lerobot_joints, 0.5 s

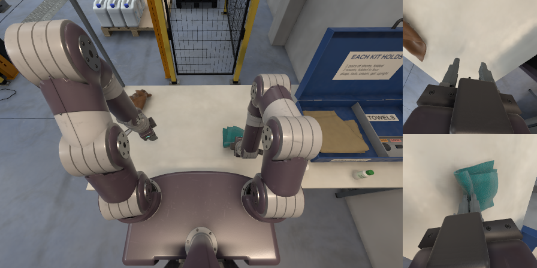R joints 0 38 50 114 -1 -52 -87, 361 -187 866, 50 1 -87, 87 -5 50, 7. L joints 10 24 2 145 -27 -6 -42, 352 227 1018, 24 -1 -97, -84 -50 -20, 48. Torso joints 805. Base. Head 0 62. Camera 7 0 1662, 47 0 -88, 0 -100 0
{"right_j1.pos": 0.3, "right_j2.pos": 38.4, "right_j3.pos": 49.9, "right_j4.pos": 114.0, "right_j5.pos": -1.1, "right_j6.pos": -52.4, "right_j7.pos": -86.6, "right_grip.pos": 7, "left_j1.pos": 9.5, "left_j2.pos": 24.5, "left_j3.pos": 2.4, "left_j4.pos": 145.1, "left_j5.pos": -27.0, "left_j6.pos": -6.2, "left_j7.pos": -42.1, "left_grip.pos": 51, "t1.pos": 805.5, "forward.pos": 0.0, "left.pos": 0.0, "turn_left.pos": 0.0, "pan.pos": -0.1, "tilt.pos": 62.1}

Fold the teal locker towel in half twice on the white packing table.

{"right_j1.pos": -2.4, "right_j2.pos": 30.9, "right_j3.pos": 36.3, "right_j4.pos": 115.8, "right_j5.pos": -0.5, "right_j6.pos": -23.5, "right_j7.pos": -76.4, "right_grip.pos": 6, "left_j1.pos": 9.3, "left_j2.pos": 27.3, "left_j3.pos": -3.3, "left_j4.pos": 148.0, "left_j5.pos": -47.0, "left_j6.pos": -10.2, "left_j7.pos": -20.5, "left_grip.pos": 54, "t1.pos": 805.5, "forward.pos": 0.0, "left.pos": 0.0, "turn_left.pos": 0.0, "pan.pos": -0.1, "tilt.pos": 62.1}
